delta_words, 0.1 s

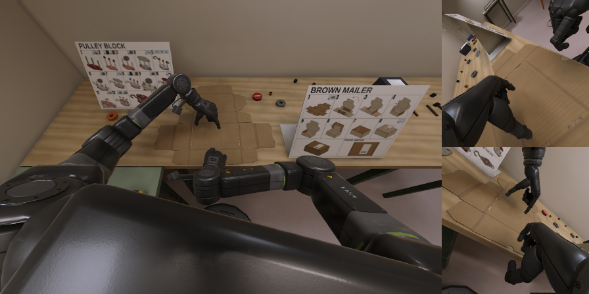R -34 551 231, 2 99 12, 10 -12 99, 29, tips 16 17 107, 16 78 108, 6 44 75, -10 40 66, -22 39 60. L -56 544 436, -3 100 0, -99 -3 15, 67, tips 17 11 123, 17 -98 126, 6 -44 74, -10 -40 66, -21 -39 59. Base. Head 14 59. Camera 595, 0 86 50, 100 0 0

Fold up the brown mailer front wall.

R right 2 tipaway 0 close 1t500500500i500500500m500500500r500500500l500500500 L right 67 up 5 away 21 ccw 8 tipleft 3 open 5t499501500i499493498m500500500r500500500l500500500 B500500500 E500500
